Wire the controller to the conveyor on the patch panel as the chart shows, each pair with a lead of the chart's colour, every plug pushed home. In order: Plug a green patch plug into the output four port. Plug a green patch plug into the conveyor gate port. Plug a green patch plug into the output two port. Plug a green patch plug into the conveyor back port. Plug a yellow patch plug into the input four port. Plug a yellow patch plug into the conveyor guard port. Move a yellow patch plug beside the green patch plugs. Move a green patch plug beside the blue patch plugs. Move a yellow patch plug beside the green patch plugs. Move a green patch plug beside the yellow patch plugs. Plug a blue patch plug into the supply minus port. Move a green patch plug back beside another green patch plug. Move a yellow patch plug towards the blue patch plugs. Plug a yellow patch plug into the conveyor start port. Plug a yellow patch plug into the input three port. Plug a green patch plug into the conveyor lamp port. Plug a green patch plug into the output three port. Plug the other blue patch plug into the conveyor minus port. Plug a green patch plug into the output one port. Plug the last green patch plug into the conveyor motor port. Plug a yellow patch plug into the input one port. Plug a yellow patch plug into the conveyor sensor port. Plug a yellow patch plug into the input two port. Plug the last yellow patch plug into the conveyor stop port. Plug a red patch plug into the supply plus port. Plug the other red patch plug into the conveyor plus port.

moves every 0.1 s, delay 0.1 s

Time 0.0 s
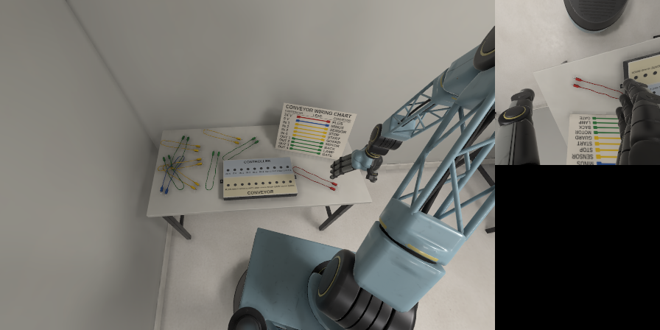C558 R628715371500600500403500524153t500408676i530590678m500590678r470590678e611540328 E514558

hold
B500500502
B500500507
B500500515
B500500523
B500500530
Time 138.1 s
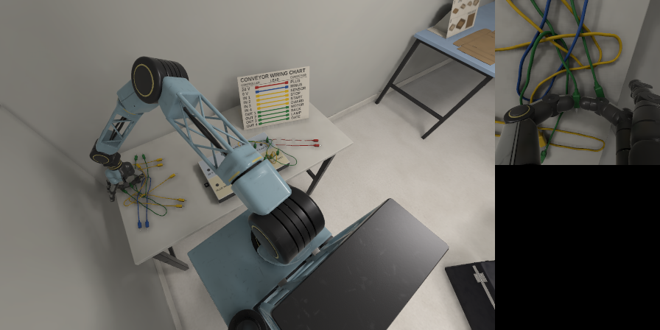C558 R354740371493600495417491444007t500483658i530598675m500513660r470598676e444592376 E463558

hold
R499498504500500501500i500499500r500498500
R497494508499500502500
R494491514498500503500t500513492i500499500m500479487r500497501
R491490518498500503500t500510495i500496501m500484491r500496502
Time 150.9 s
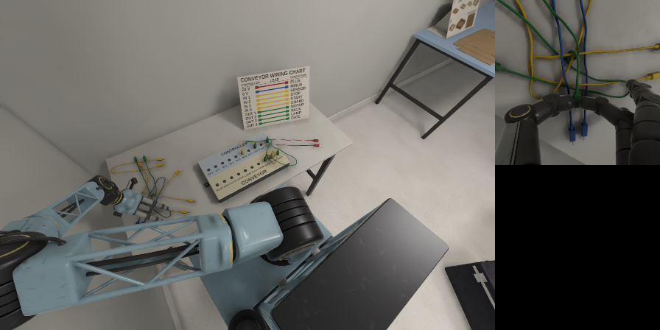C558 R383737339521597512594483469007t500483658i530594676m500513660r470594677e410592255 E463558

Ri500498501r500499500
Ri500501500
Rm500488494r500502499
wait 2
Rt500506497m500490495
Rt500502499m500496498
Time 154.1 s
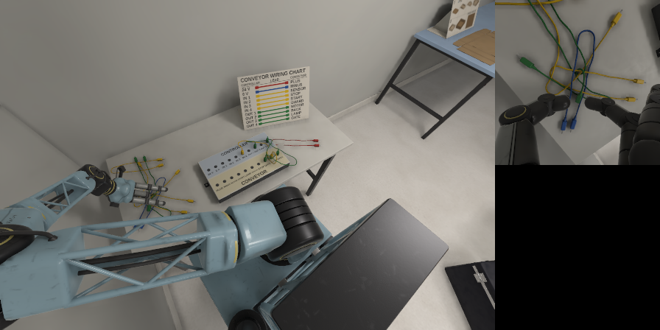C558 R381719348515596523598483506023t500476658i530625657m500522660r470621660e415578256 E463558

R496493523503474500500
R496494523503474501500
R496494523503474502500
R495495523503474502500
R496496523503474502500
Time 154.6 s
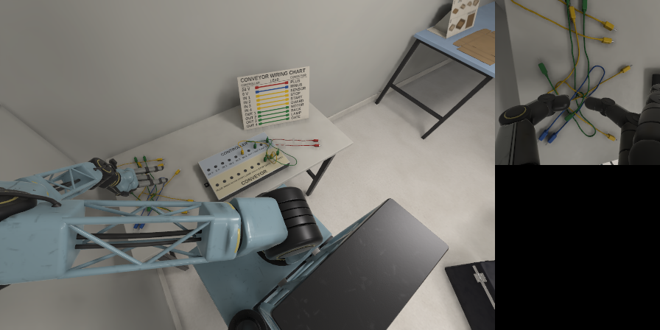C558 R378716360501595532585482550023t500476658i530625657m500522660r470621660e417566269 E463558

R495496523503474502500
R496497520502477503500e513473552
R497498518501480503500
R497498516501481502500
R497498515501482502500
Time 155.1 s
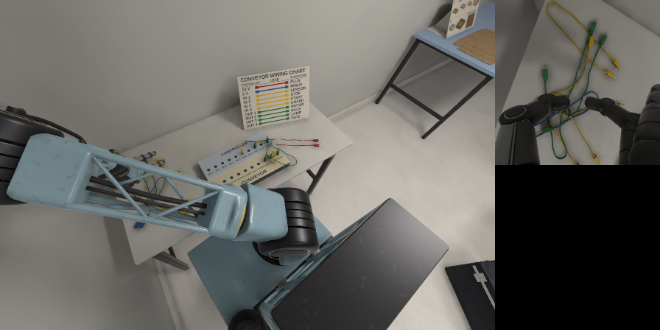C558 R376715371485593533558482579023t500476658i530625657m500522660r470621660e423554295 E463558

R497498514500484502500
R498499514500485502500
R497499514500485503500
R497499514500484503500
R497498514500484503500
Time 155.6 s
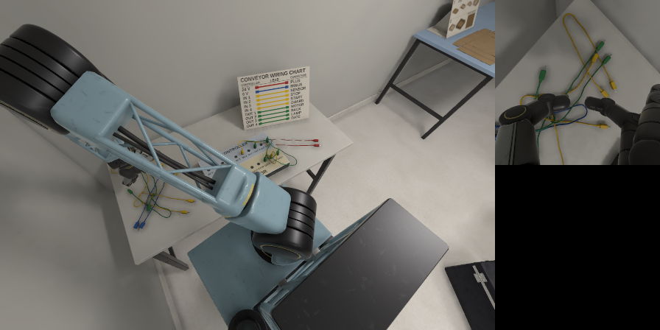C558 R374714378473592528534481592023t500476658i530625657m500522660r470621660e433548322 E463558

R498499513499485502500
R498500512499486502500
R498500510499489502500
hold
hold
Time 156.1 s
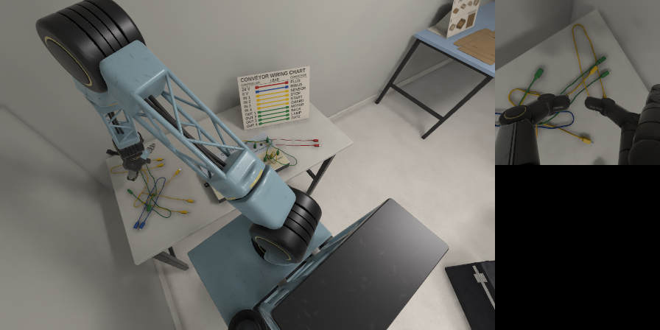C558 R372714383465591522514482597023t500476658i530625657m500522660r470621660e442548340 E463558

hold
hold
hold
hold
R498500505500495499500
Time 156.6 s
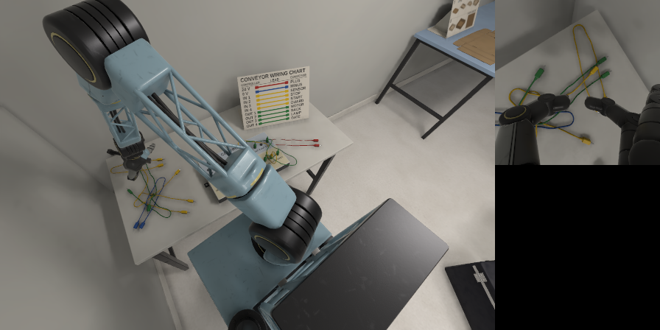C558 R372714383465591522514482597023t500476658i530625657m500522660r470621660e442548341 E463558

R496500511499489498500
R494500515498482497500
R493500516498476496500
R493499515498474496500
R494499514498473496500
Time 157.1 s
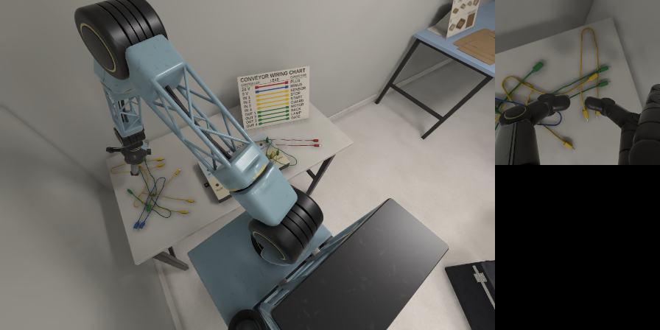C558 R369714389466594508480484597023t500476658i530625657m500522660r470621660e449552355 E463558

R495499514498473495500
R495499515499474495500e514518530
R494499514500474495500
R494499514500474495500
R494500513501474495500
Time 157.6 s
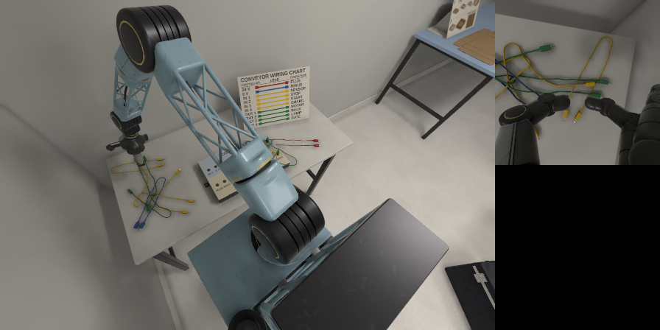C558 R367714396475597493436489576023t500476658i530625657m500522660r470621660e455561369 E463558

R494501513501474496500
R494500513502474496500
R495500513503474496500
R494499512503474496500
R494500512503474496500
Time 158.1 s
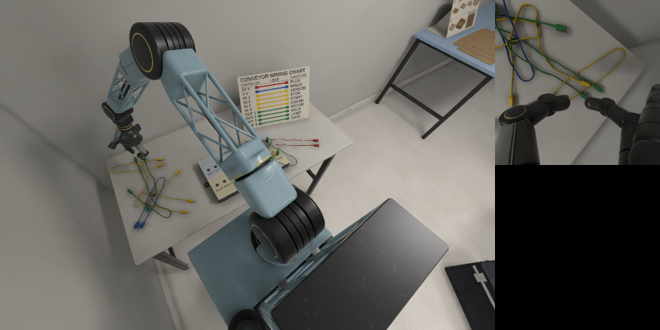C558 R364714403488599488408493538023t500476658i530625657m500522660r470621660e453571375 E463558

R495500513504474496500
R494500513505474497500
R494501512505474497500
R494503512505474498500
R494506512505474498500
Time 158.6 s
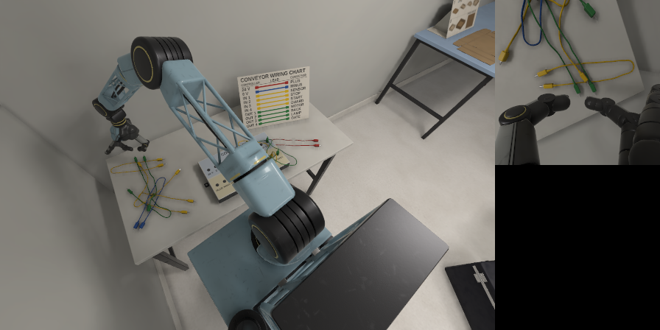C558 R361715409498600493401497490023t500476658i530625657m500522660r470621660e449579376 E463558

R494510513505474499500
R495521514505475499500
R495531513505478500500
R496535509504487500500
R498530504502495500500
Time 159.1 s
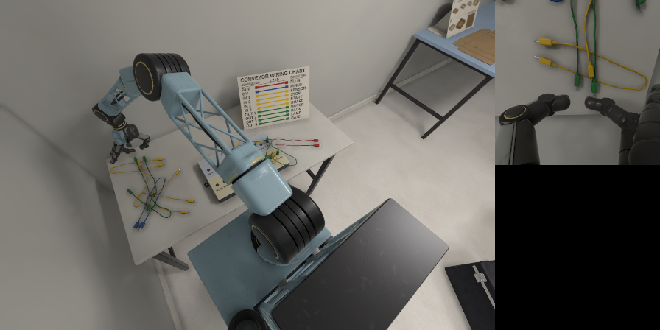C558 R359727416501600500412501452023t500476658i530625657m500522660r470621660e445592377 E463558

R500518501
hold
R500500500
hold
R500500500
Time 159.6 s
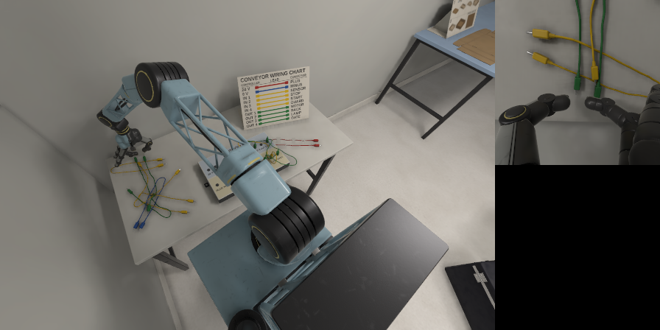C558 R358731416501600501412502452023t500476658i530625657m500522660r470621660e444595377 E463558

hold
hold
hold
R509505489498500504500
R517511481496500507500
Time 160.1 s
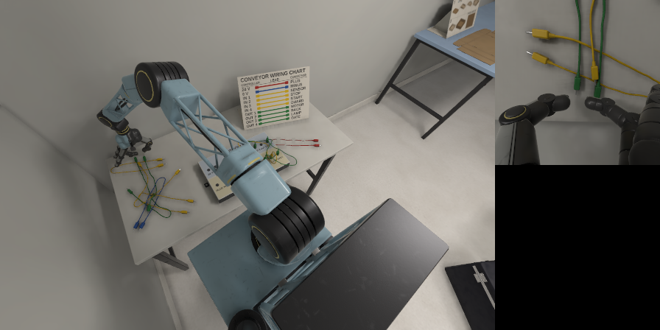C558 R360732414500600500412500452023t500476658i530625657m500522660r470621660e445593378 E463558

R514515489496500507500
R503516503496500506500
R498514507497500504500e511516514
R502510505499501502500
R508505505501504499500
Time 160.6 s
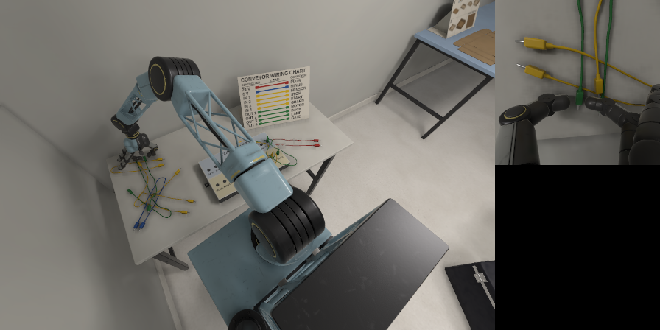C558 R362739413491599495413490452023t500476658i530625657m500522660r470621660e451596384 E463558

R514504506502508497500
R520503509501513497500
R524501510501517497500
R524499510501519498500
R520499506500518499500
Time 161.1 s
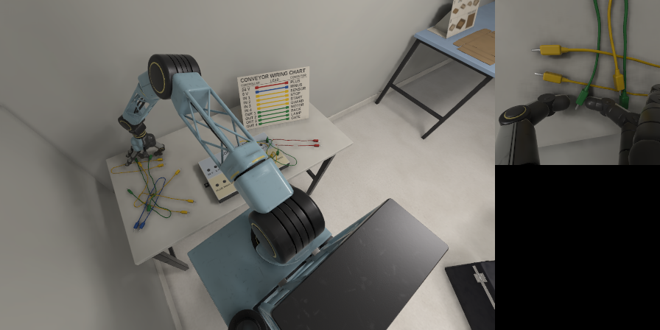C558 R372740418495600499403494475023t500476658i530625657m500522660r470621660e452592383 E463558

R515496504500513500500
R508491501500509500500
R504484495500509500500
R502480492500511500500
R502485494500508499500
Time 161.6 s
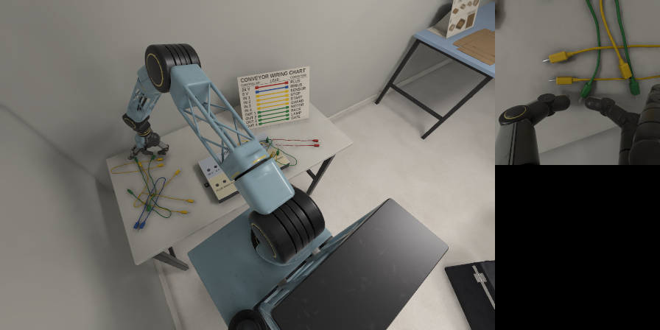C558 R377735417494600500400494496023t500476658i530625657m500522660r470621660e453583381 E463558

hold
hold
hold
hold
hold
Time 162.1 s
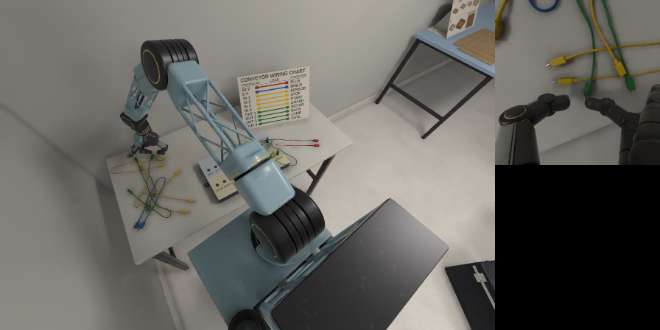C558 R377733417495600500400495498023t500476658i530625657m500522660r470621660e453582380 E463558

R502492498500503500500
R504485495500507500500
R506485492500515500500
R507492491500521499500
R508497491499525498500
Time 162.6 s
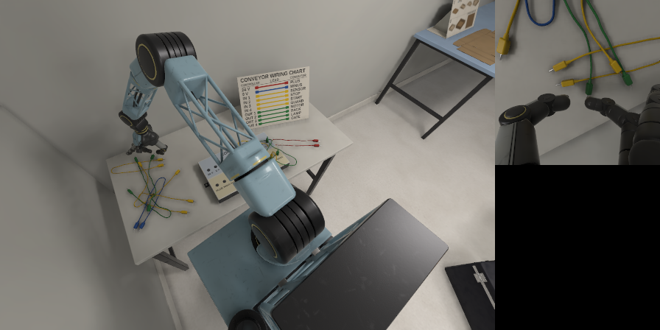C558 R379729414495600501402495518023t500476658i530625657m500522660r470621660e452575376 E463558

R508498490499526498500
R508500491500526498500
R508500491500525498500
R508500491499525498500
R508499491499525499500
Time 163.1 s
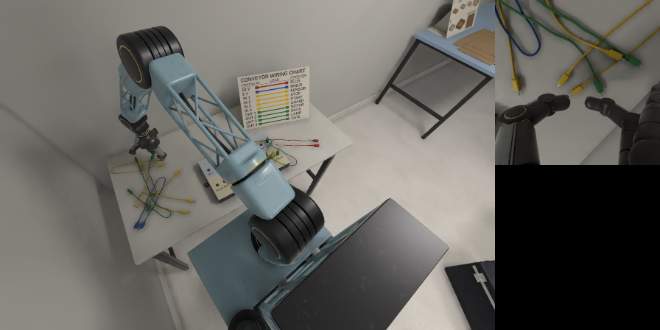C558 R383728409499600501421498561023t500476658i530625657m500522660r470621660e447570368 E463558

R508500491499525499500
R507500490499525499500
R508501491499525499500
R508503490498523499500
R507507492499518499500
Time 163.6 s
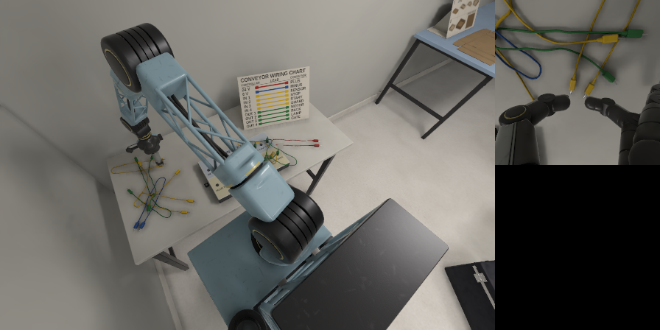C558 R387729404500600499456501590023t500476658i530625657m500522660r470621660e443567362 E463558

R506510494499513499500
R503507496
R501503499500502500500
R500500501
hold
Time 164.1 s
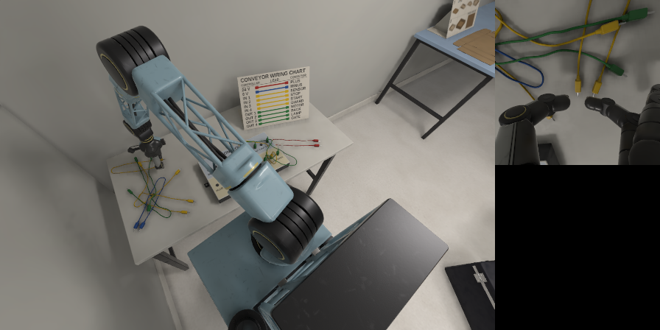C558 R389732402500600499467501594023t500476658i530625657m500522660r470621660e441568361 E463558

hold
hold
R496506497500499500500e500506504
R492512495500497500500e496511503
R490515494500496500500
R490514494500497500500
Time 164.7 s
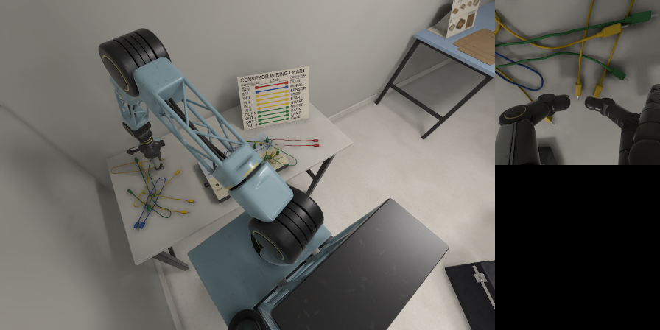C558 R387735401501600498464502593023t500476658i530625657m500522660r470621660e440572362 E463558

R494511496
R499508498
R503505494
R505503489
R506501485500505500500
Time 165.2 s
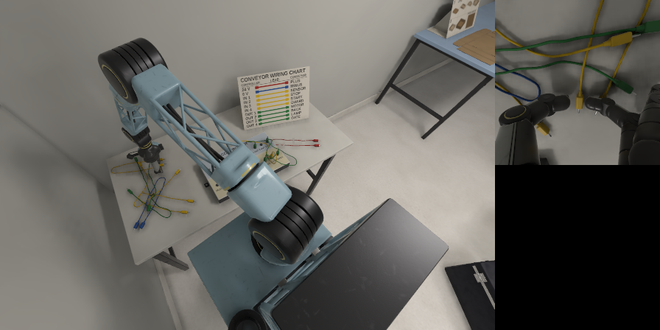C558 R385739398501600498463502593023t500476658i530625657m500522660r470621660e438574361 E463558

R506500485500509500500
R502501494500507500500
R498502504500503500500
R498504507
R499504503t500502500m500498500r500504497
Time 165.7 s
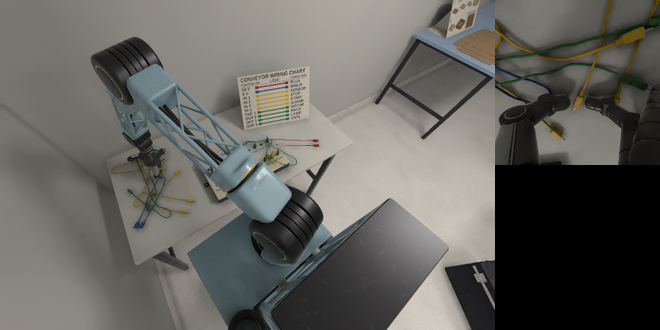C558 R386740395500600498471502596023t500476658i530625657m500522660r470621660e437574360 E463558

R500503500t500505500m500495500
R500504500m500495500
Rt500504500m500495500
Rt500504500m500495500
R501502499
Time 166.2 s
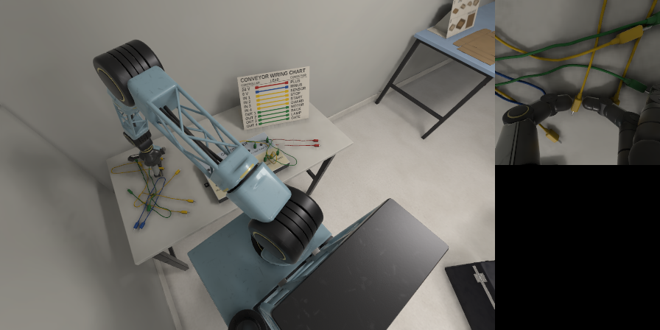C558 R386741396500600499471501596013t500480658i530625657m500517660r470624657e436575360 E463558

Rt500499499m500499500
Rt500503497i500498502m500492496r500497503
Rt500509494i500495505m500484491r500493506
Rt500513492i500491508m500479487
Rm500481488r500492507
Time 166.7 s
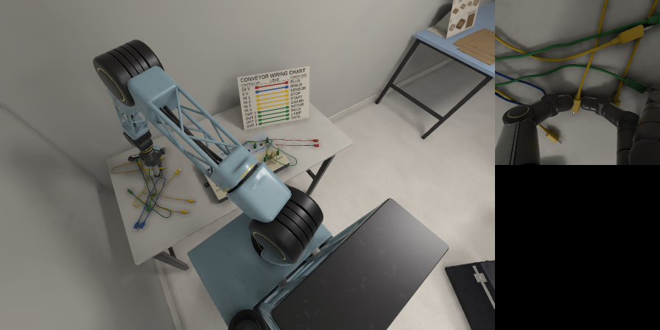C558 R386742396500600499471501596008t500482657i530623658m500513658r470623659e436575360 E463558

Rt500513494m500480488r500492506
Ri500492506r500492506
Ri500491507r500492506
Rm500479488r500492506
hold
